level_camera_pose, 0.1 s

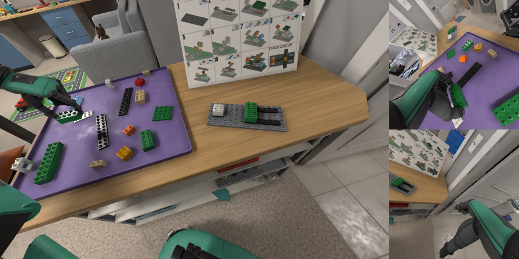R 369 70 32, 0 100 0, 36 0 93, 96, tips 15 -12 123, 21 106 124, 4 106 125, -13 107 122, -28 104 102. L -435 270 308, -1 100 0, -98 -1 -22, 38, tips 15 -10 124, 14 -82 125, 6 -44 63, -10 -42 56, -22 -41 52. Base. Camera 349, -10 79 60, 99 13 0
R592518258500600500536500593096t500500500i500500500m500500500r500500500l500500500 L391567327499600500402499478038t500500500i500500500m500500500r500500500l500500500 B500500500

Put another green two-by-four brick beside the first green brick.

L402565334499600500405499469023t503461490i505539489m500499500
